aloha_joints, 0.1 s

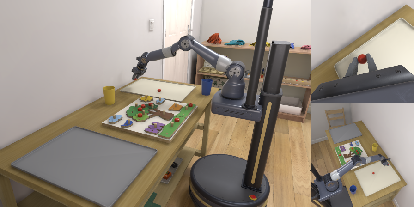R joints -1 70 37 -19 41 -147, 826 -39 908, 54 -21 -82, -36 -93 0, 28. Torso joints 514. Base. Camera -77 1533 1449, 38 -84 -39, -91 -42 1
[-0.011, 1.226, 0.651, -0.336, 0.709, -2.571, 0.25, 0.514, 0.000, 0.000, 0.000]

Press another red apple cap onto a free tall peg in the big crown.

[-0.112, 1.150, 0.800, -0.459, 0.702, -2.341, 0.00, 0.514, 0.000, 0.000, 0.000]
